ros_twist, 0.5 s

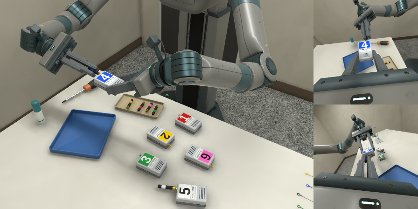R 697 108 200, -18 97 -16, 86 8 -50, 9. L 694 209 193, 15 -84 -52, -99 -17 0, 49. Camera 1135 745 702, -58 -49 -65, -65 76 0

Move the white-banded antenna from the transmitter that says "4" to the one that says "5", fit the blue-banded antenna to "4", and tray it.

right_twist: {linear: {x: 0.000, y: 0.000, z: 0.001}, angular: {x: -0.05, y: 0.24, z: -0.03}}
right_gripper: {position: 0.006}
left_twist: {linear: {x: 0.000, y: 0.000, z: 0.000}, angular: {x: 0.00, y: 0.00, z: 0.00}}
left_gripper: {position: 0.040}
